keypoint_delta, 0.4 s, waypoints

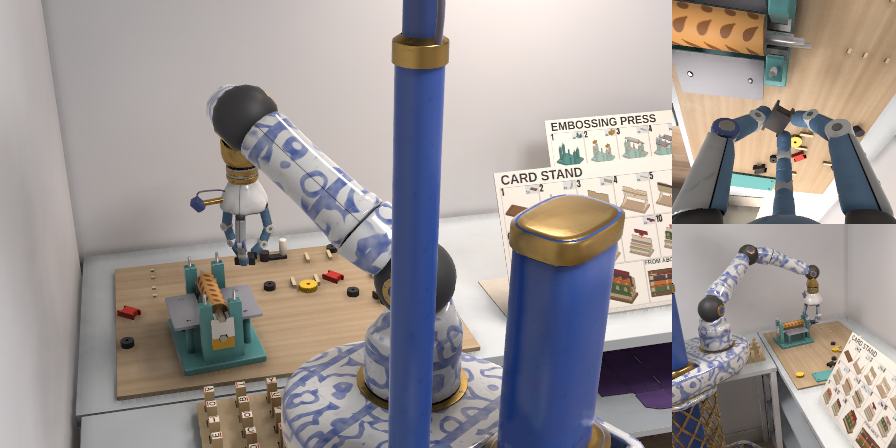R -181 790 1565, -1 100 1, 9 -1 100, 24, tips 0 -26 151, 15 9 147, -15 9 146. Base. Camera 935, 0 43 91, 100 1 0

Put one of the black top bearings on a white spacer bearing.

R485456428506500514494500484t500510497i499494498m501494498 B500500500
